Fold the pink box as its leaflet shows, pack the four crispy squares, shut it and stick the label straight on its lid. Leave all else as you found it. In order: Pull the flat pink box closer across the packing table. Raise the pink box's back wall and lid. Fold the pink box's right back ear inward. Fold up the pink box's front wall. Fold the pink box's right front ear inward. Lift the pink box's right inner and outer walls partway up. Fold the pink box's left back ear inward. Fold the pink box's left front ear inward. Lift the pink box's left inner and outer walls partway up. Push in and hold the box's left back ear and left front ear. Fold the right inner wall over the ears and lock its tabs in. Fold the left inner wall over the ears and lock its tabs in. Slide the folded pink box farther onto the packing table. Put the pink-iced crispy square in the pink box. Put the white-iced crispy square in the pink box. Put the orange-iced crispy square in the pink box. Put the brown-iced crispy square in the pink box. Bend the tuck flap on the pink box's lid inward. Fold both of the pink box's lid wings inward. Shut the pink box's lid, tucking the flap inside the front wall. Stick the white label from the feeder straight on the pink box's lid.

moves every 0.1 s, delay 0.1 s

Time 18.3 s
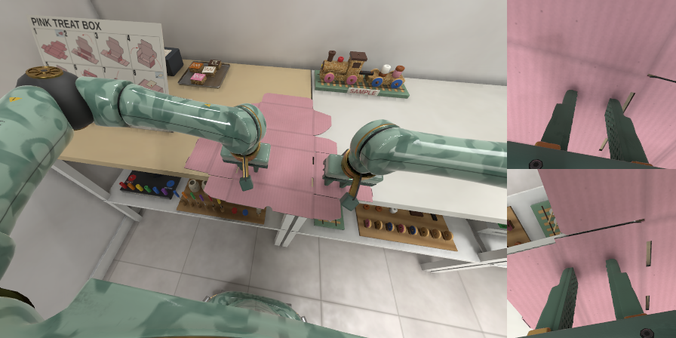C555 R555607316505597525402500518030e616543270 L496609327505597526402500519030e422542315 E510555

R505498524486501502500 L505497523486501503500
R506502530483501503500 L506501529483501503500
R506502529484501504500 L506502528484501503500
R503502517490501503500 L504503517490501502500
R501504505 L501504505
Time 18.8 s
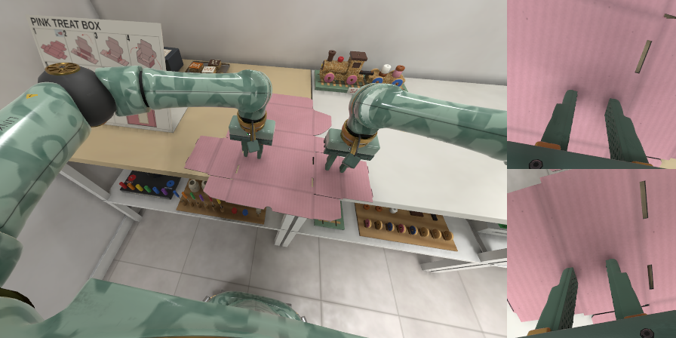C555 R558607329500600501402500520030e610541277 L498609340500600501402500520030e430542316 E510555

R501506499 L499506500
R500506498 L499506498
R499504494500498500500 L498504490500498500500
R497503488500497500500 L496504480500496500500
R496504484500496500500 L495504475500496500500
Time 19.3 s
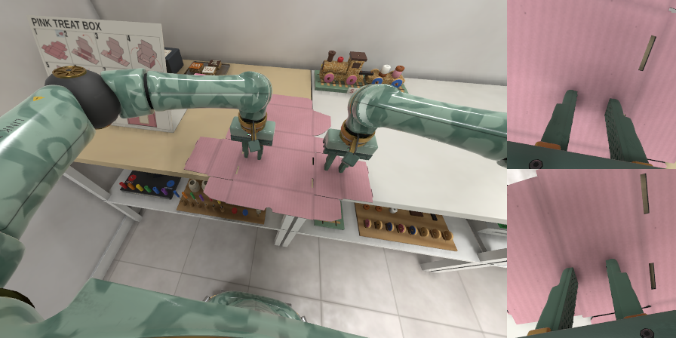C555 R558608328500600500402500519030e609542278 L498610338500600500402500519030e431543316 E510555

R497503484499496500500 L495504475500496500500
R498503489 L497504483499497500500
hold
L499504497
hold
R500503498 L499502498
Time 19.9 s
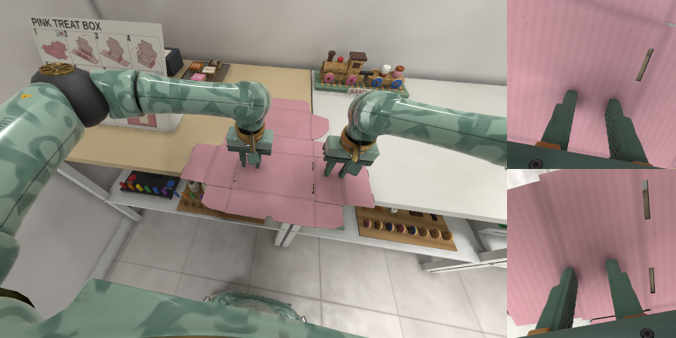C555 R557608324500600500401500515030e611542277 L497610331500600501401500514030e427542316 E510555

L499496497
L500490497500503500521
L503489492500515500500
L506496485500529500530
L507500482500536500500
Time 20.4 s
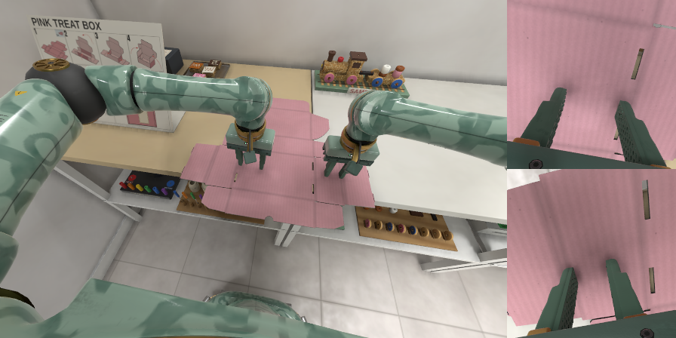C555 R557608323500600500401500514030e611542276 L498607327500600500406500535072e427541316 E510555

R500502498 L507501482500538500518
R500494498 L507501483500536500500
R501484501500501502489 L505502485500532500500
R509473514503505513500 L503504491500519500500
R518468527507509525490 L501507496500507500500
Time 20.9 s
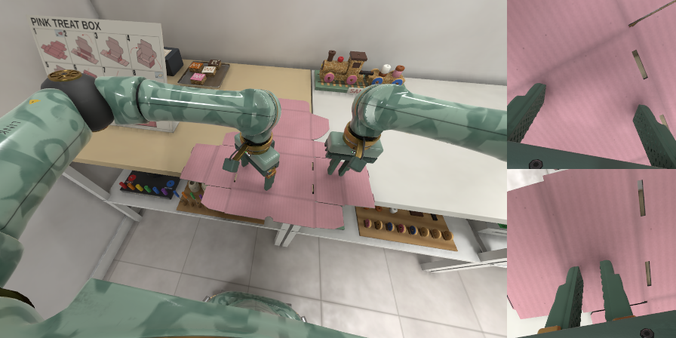C555 R557604324496600500401496515019e611541276 L501608319500600500440500580090e429544316 E510555

R524466534509511531500 L501510499
R525466535509511532492 L500509500
R521470536509511531500 L499507500
R517478536510510530500 L499507500501499500500
R509493535511509527500 L499506500507499500500e498507499
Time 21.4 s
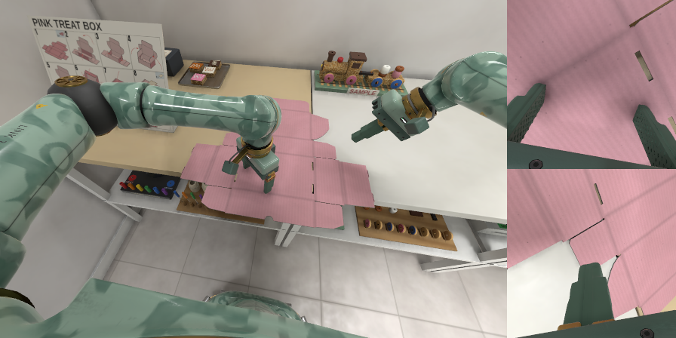C555 R568587342446582520423442528000e622544264 L501610319500600500442500582090e429546316 E510555

R502506533511508524500 L499505501514499498500e496506498
R498513532512507523500 L499505501519499497500e496504499
R498513531512507523500 L499505501521499497500e499504499
R499514532512508523500 L499505502520499498500
R497513532511507521500e467540513 L499505502517500498500
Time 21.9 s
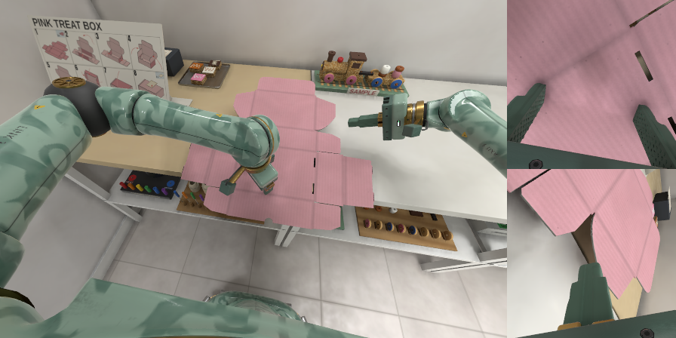C555 R570589360421544542460410520000e618559264 L501609319505596529442480579090e427547316 E510555

R482511528507502514500e460533521 L500506503510500499500
R466508524503497507500e459517527 L500506503504500500500
R463503518501495502500e465505525
R469501512500496501500e473502519 L500507503499500501500
R473501509500496501500 L500508503494500502500
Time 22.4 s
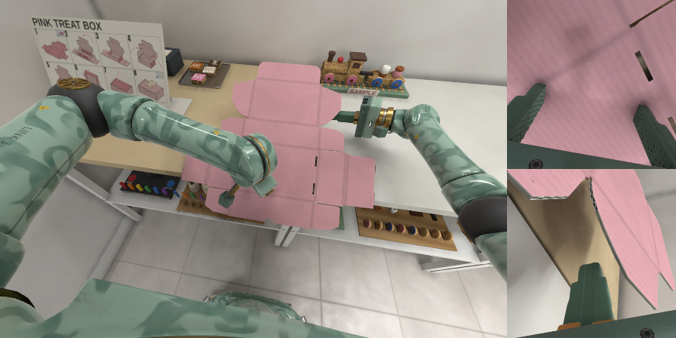C555 R559593372414525545477403512000e599571275 L501609319507592540441472576090e428547316 E510555

R476502508500496501500 L500509503488500503500
R486500505 L499510503482500503500
L499510502480500504500
R499500501 L500510502481499504500
L500509501483499502500
